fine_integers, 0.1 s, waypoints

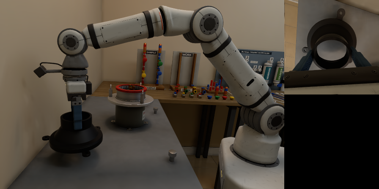R 623 322 952, -1 0 -100, 69 -72 -1, 88. Camera 268 748 1175, 32 -91 -25, -94 -34 6
62251,32171,95235,-29098,-11751,108,8823

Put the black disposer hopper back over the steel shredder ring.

61678,26729,102296,-29124,-11883,1,7860
